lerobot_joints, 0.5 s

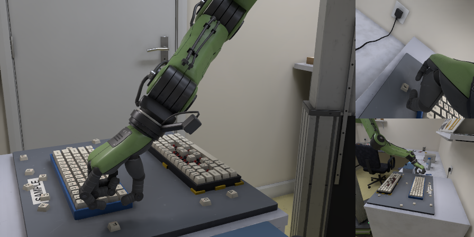R joints -5 36 73 -48 65, 399 -525 42, 1 -5 -100, 56 -82 5, 13, tips 17 27 106, 17 67 108, 6 43 74, -10 41 66. Torso joints 930. Base. Camera 954 -338 364, -95 -14 -28, -14 99 1
{"j1.pos": -5.4, "j2.pos": 36.2, "j3.pos": 72.6, "j4.pos": -47.7, "j5.pos": 65.2, "grip.pos": 14, "thumb_x.pos": 16.9, "thumb_y.pos": 27.0, "thumb_z.pos": 106.3, "index_x.pos": 17.2, "index_y.pos": 67.3, "index_z.pos": 107.6, "middle_x.pos": 5.8, "middle_y.pos": 43.1, "middle_z.pos": 73.9, "ring_x.pos": -9.6, "ring_y.pos": 40.5, "ring_z.pos": 65.7, "t1.pos": 929.9, "forward.pos": 0.0, "left.pos": 0.0, "turn_left.pos": 0.0}

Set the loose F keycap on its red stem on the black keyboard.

{"j1.pos": -0.5, "j2.pos": 33.6, "j3.pos": 63.6, "j4.pos": -42.9, "j5.pos": 61.1, "grip.pos": 14, "thumb_x.pos": 16.8, "thumb_y.pos": 26.7, "thumb_z.pos": 106.4, "index_x.pos": 17.3, "index_y.pos": 67.4, "index_z.pos": 108.2, "middle_x.pos": 6.3, "middle_y.pos": 43.2, "middle_z.pos": 73.5, "ring_x.pos": -9.6, "ring_y.pos": 40.5, "ring_z.pos": 65.5, "t1.pos": 929.9, "forward.pos": 0.0, "left.pos": 0.0, "turn_left.pos": 0.0}
